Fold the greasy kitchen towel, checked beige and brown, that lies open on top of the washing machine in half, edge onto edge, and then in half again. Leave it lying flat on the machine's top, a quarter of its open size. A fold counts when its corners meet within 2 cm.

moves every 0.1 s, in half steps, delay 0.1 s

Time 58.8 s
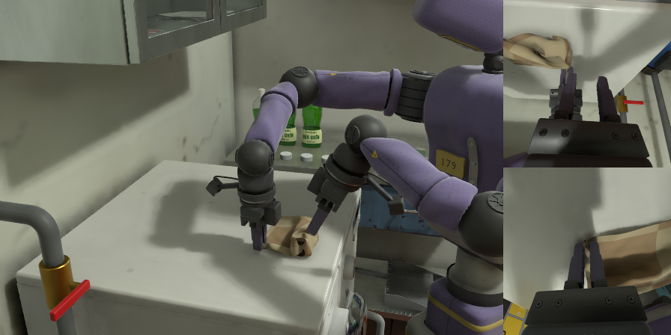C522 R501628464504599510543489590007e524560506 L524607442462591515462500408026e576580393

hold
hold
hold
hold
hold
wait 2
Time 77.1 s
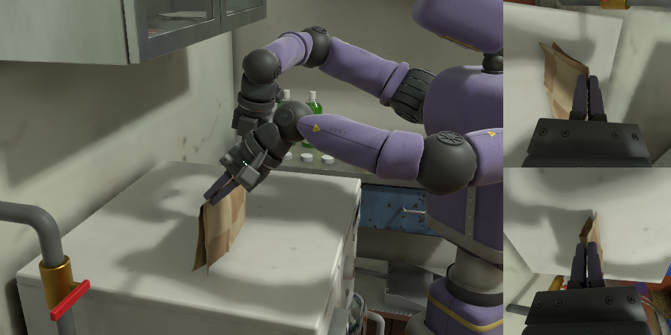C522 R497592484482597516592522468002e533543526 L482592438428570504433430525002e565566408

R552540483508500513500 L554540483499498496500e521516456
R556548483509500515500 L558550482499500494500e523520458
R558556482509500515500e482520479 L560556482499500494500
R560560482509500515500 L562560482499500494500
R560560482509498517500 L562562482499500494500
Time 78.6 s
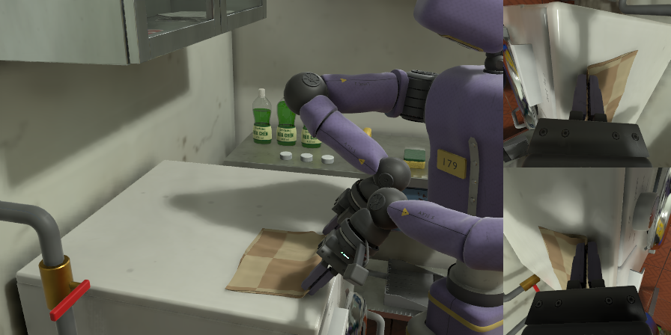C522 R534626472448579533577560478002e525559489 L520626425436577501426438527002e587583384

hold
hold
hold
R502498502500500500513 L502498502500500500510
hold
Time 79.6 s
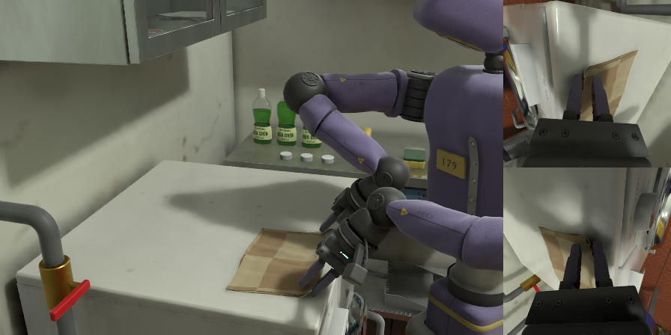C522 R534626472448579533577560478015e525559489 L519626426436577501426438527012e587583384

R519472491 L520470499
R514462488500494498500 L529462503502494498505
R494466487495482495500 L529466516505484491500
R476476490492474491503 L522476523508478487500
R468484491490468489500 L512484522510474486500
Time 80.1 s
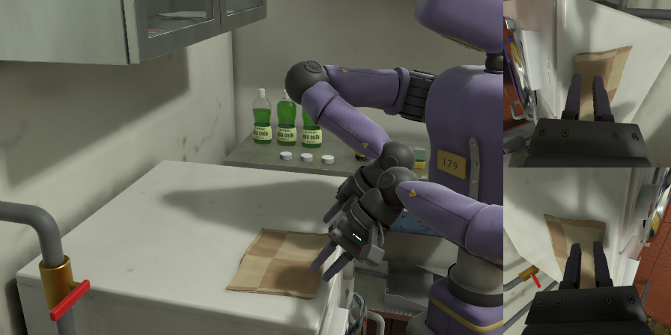C522 R534619469448582525582556486015e525553493 L525618428440580498421442517017e586580384

R466490489490466489508e500478563 L505490519512472486505
R468492489492466489500 L503492518512472486500
R469492487492466489500 L503494516514472486500
R469494487492466487500 L501494516514472488500
R470496489494466487505 L501494516514472488504
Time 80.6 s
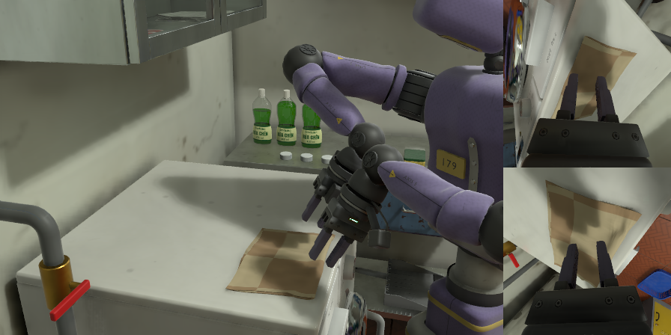C522 R525617466453588504588547507023e526549507 L526617432452587494413451491022e580580388

R470496489496466487500 L503496516516472489500
R470496489496466487500e507516545 L502498514517472491500
R472496488498466486500e506516536 L502498514517472491500
R472496490498466486500 L502496514517474493500
R472496490498466486500 L504496513517474495500e493502509
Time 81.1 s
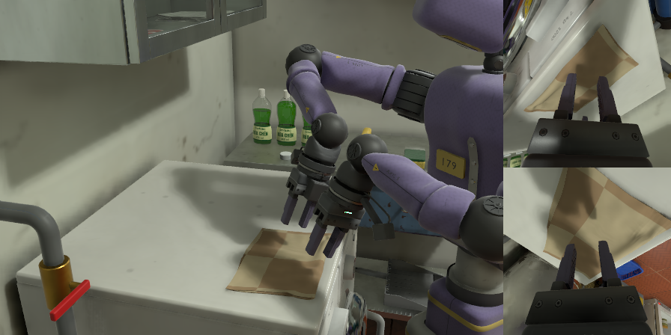C522 R515616463469594486587534536028e529552522 L525616437462593497416465458026e576582394

R474498490500466486500 L505498515517472495500e493502509
R474498490500466486500 L505498515517472495500
R474498492502464486500 L507500515520472497500
R477500494502464488500 L507500517520472499500
R477500494502466488500 L505500517518472501500
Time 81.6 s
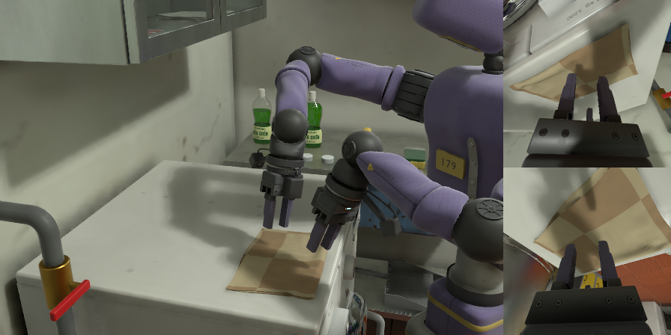C522 R507616461489597479575522563028e528554522 L526616441466594504430477432026e575584396

R477500496504466487500 L505502515518474501500
R477502496506466487500 L505502515518474501500
R477502496506466487500 L507502515519472503500
R477502496506466489500 L507502515519472505500
R477504498508464489500 L505504515519472505500
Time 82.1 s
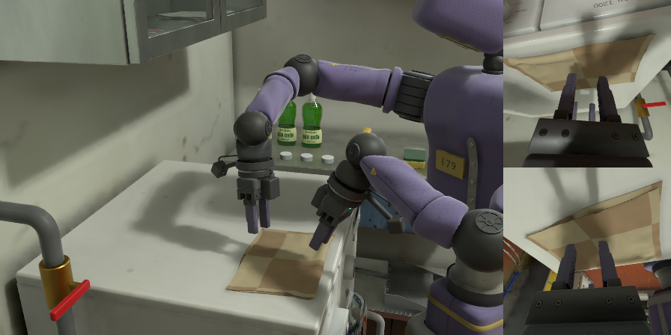C522 R499617459508598484553510584028e525557514 L526617446462592511451490413026e576589397

R480506499510464488500 L505504515517472507500
R480506499510466488500 L507506515517474507500
R484504499507474493500 L506504511513480506500
L503502504507490503500
L504498501
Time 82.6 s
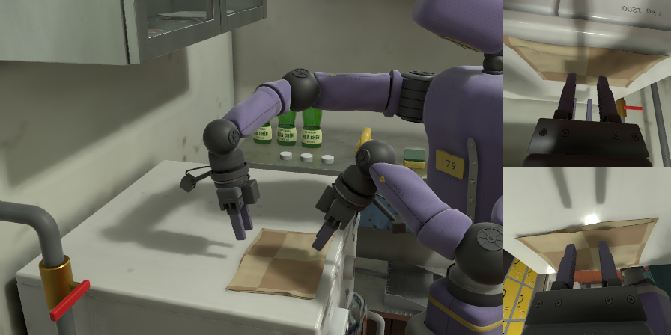C522 R494619459520598494530500595028e524561502 L527618449455588514470500405026e578594399

hold
hold
hold
L502500498
L502500498
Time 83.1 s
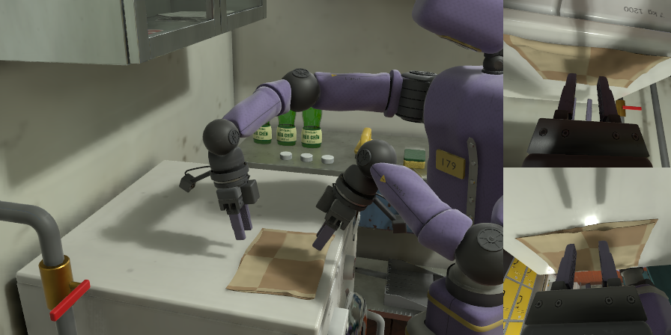C522 R494619459519598494531500595028e524561502 L527618449455588514470500405026e579594399

R506498501
hold
hold
hold
R512518498502498502497 L508518501
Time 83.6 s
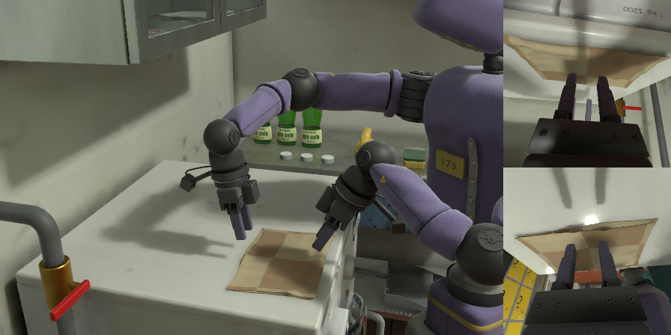C522 R494619459519598494531500595028e524561503 L527618449455588514470500405026e579594399

R517538495503498504500 L511538504500498500500
R514538498501500504500e499516492 L509538505
R508530499e500512490 L505532503
R506524499500500502500 L500524502
R506518501 L500518498
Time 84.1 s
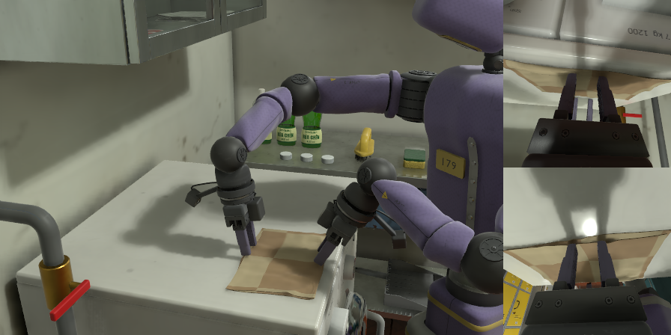C522 R496628459517598495530500595025e523564502 L528627450455588514471500404026e581598399

R504508501
L502506500
hold
hold
R502504500500500500490 L502506500498500498490
R502504500500500500490 L502506500500500498490
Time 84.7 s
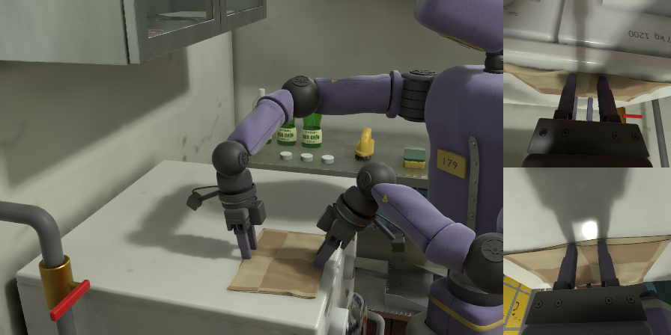C522 R496629459517598495530500595025e523564502 L528628450454588514471500404026e581598399

R504504501500500500490 L502506500500500498490
hold
hold
hold
hold
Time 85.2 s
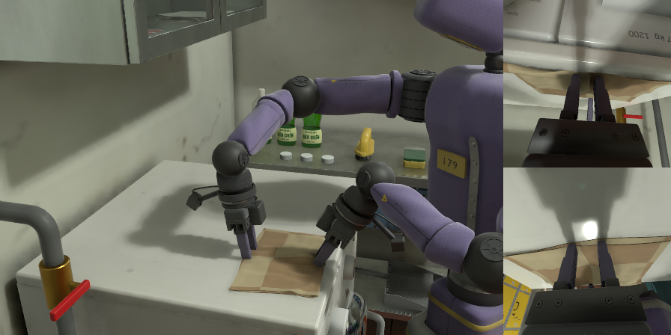C522 R496629459516599495530500595023e523564502 L527628450455588514470500404017e581598400

hold
R502504502500500500503 L502506500500500500503
hold
R504504501500500500491 L502506500500500500495
R502504502500500500491
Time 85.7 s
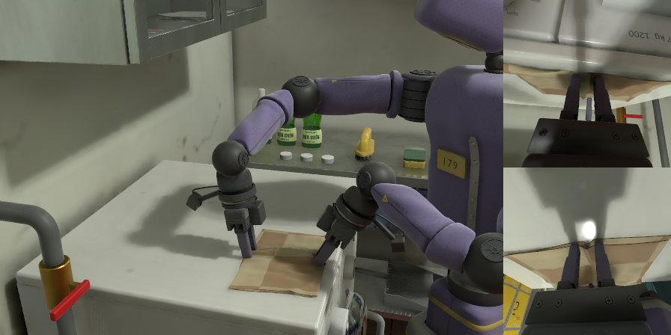C522 R496629458516598495530500595019e523564502 L527628450454588514470500405020e581598400

R502504502502500500491
hold
R504504501500500500500
hold
R502504502500500500503
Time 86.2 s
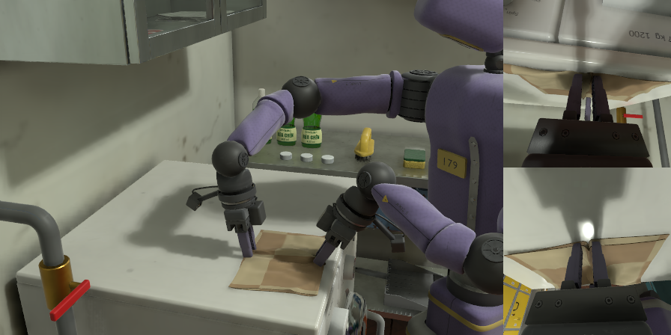C522 R496629458516598495530500595010e524564502 L527628450454588515470500405013e581598399

hold
R504504501500500500494 L502506498498498498495
hold
L502506500500500498496
hold
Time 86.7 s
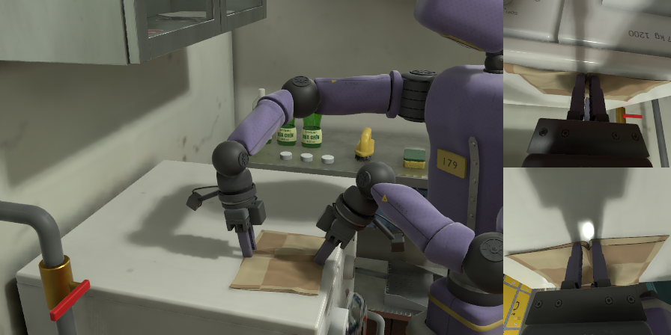C522 R496629458516598494530500595006e523564502 L527628450454588514471500404006e581598400

R502504502502500500495 L504506497500500500495
hold
R502504502500500500500
L502506500
hold
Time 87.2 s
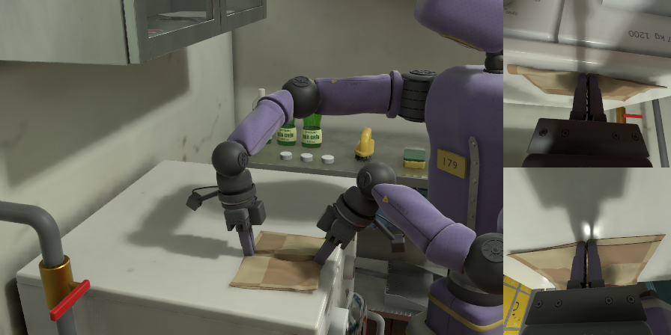C522 R496628459517598495530500595002e523565501 L527628450454588514470500404002e582598399

hold
hold
R503482506 L503484504
R506458513502500500500 L506460511500500498500
R508442525502498500500 L508442525504500497500
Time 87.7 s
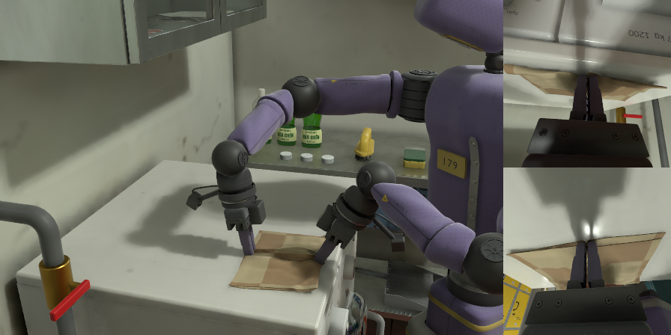C522 R496626459517598495530500595002e524562504 L527625450455588514471500404002e580597400

R513438540504498499500 L513438540506500497500
R517438554508498499500e510466537 L515442554508502497500
R517442566508498499500e511466543 L517446566510502496500
R518450574510496498500 L518452574512502496500
R520458582510496498500 L520458582512502496500
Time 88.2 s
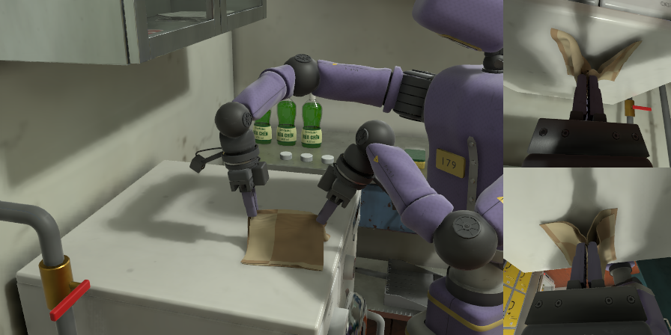C522 R499612471517599499529496596002e526555514 L530611462458589519470506405002e573592408

R520464586512496500500 L520466586514502498500e472474551
R521470588512496498500 L520472586514504498500e475466545
R520476582512496498500 L519478580513504496500e479464542
R518482574510498498500 L518482574513502496500e484472541
R517486566510498498500 L517486566512502496500e491484544
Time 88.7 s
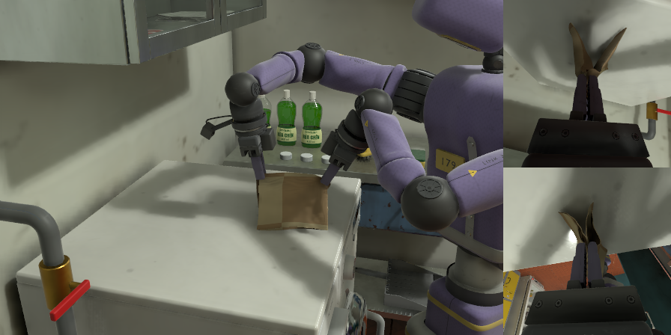C522 R503603495518598509525486596002e534553533 L535602488462587531468519407002e564583425

R516490558508496499500 L513490557510502496500e494486537
R512494535506498499500 L509494531e497490517
R506498511 L505498507
L502500498
hold
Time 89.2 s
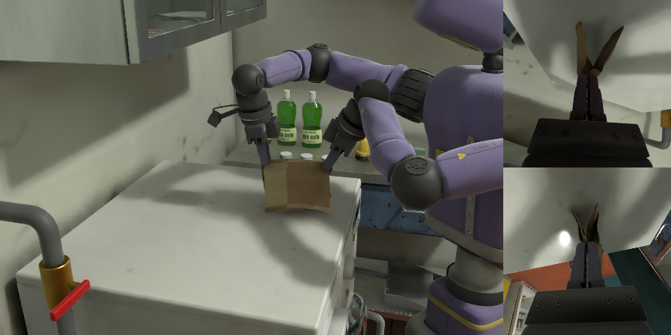C522 R506601505518597514524482595002e537554538 L537601497464586536468525409002e563581430

hold
hold
hold
hold
hold
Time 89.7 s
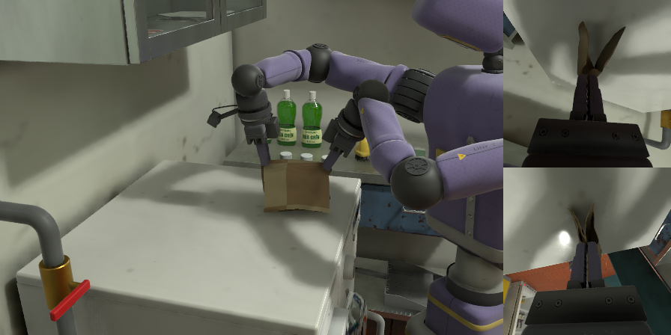C522 R505601505518597514524482595002e537554538 L537601497464586536468525409002e563581430

hold
hold
hold
hold
hold
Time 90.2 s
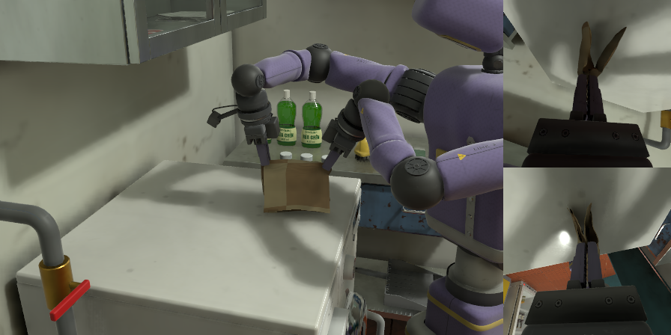C522 R505601505518597514524482595002e537554538 L536601497464586536468525409002e563581430

hold
hold
hold
hold
hold
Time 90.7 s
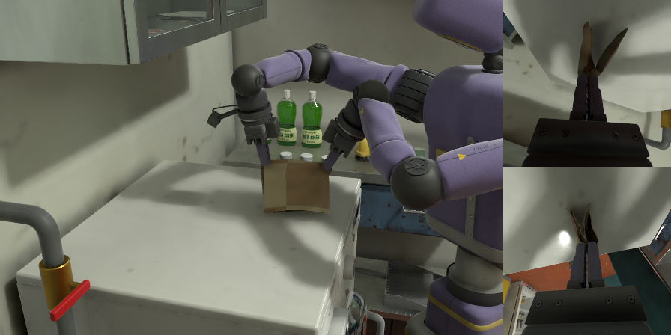C522 R505601505518597514524482595002e537554538 L536601497464586536468525409002e563581430

hold
hold
hold
hold
hold
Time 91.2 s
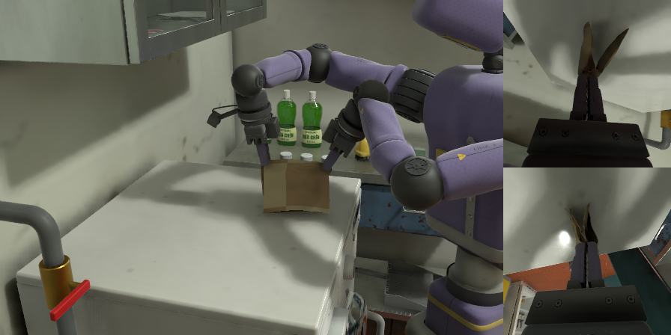C522 R505601505518597514524482595002e537554538 L536601497464586536468525409002e563581430

hold
hold
hold
hold
hold
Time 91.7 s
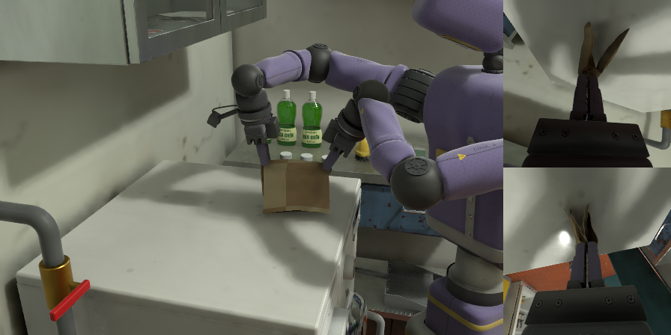C522 R505601505518597514524482595002e537554538 L536601497464586536468525409002e563581430

hold
R503504493 L503528493502500500500
R500512486502500502500 L500552486
R498512474507498503500 L497534472506502499500
R494508464511498502500 L496504462510502498500
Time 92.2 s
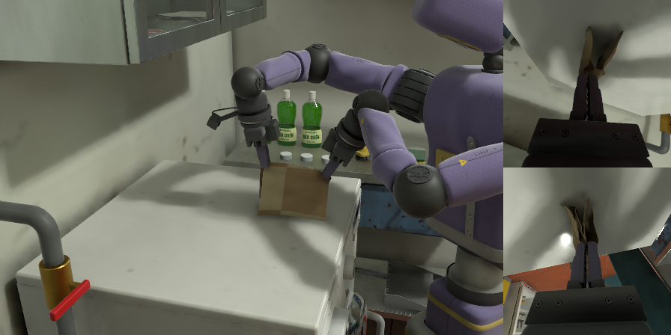C522 R505603503518597515524480595002e535554535 L536608495464586537468526409002e565586425

R493504455515498504500 L493488455510502498500
R492502451517498503500 L490480451512502498500
R491500447517498503500 L492480449514504498500
R491502445515498506500 L491488447514504498500
R491506443517498505500 L489500443514502498500
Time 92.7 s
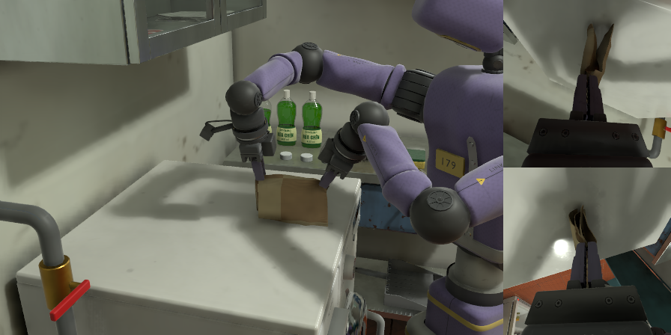C522 R502604490515594530523467592002e528551519 L533604482467581548466537414002e569589411

R491512443519498505500e481502408 L488512441514502498500
R491526443517498505500e487510407 L488526441514504498500
R491540445515498504500 L489538445514504498500
R492548451515498504500 L492546451512502498500
R493554459515498504500 L493552457510502498500
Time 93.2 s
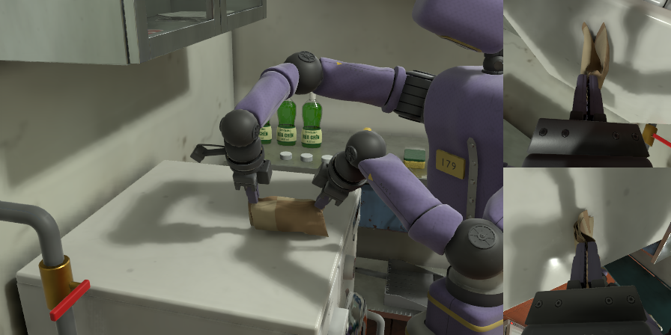C522 R498612474511589545522453586002e525555495 L529611467471575559464549420002e580596400

R494556464513498504500 L494556461510502498500
R495554468511498504500 L494554466508500499500
R495540472509498503500 L497540470506500499500
R498526478509498503500 L498526474506502499500
R502512488 L499512484
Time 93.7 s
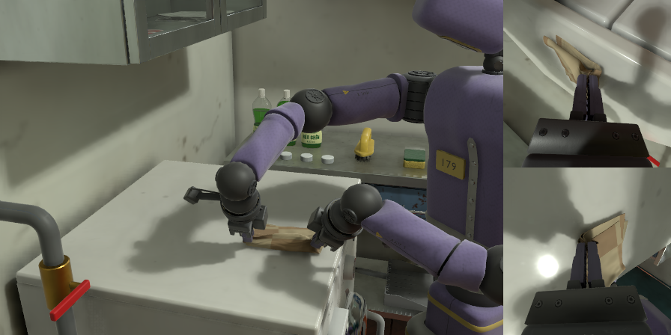C522 R495625465509584554522445581002e528567480 L527624458472571565464555424002e586601397

hold
R507498505
hold
hold
hold
